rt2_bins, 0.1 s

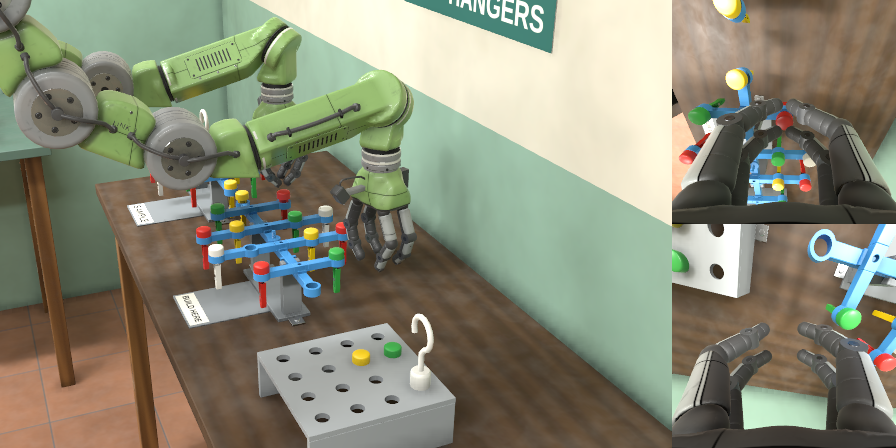R 604 -219 972, 0 1 -100, -27 96 1, 30, tips 18 -23 147, 18 23 146, -18 24 147, -18 -23 147. L 557 131 987, -1 0 -100, 100 1 -1, 3, tips 18 9 147, 18 -9 147, -18 -9 147, -18 10 146. Base. Camera 76 -1335 1584, 34 84 -41, 93 -38 0

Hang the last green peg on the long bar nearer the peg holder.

0 123 105 124 127 129 138 192 128 128 128 128 128 128 128 128 128 128 128 128 128 128 128 128 128 128 250 128 128 128 128 128 128 128 128 128 128 128 128 128 128 128
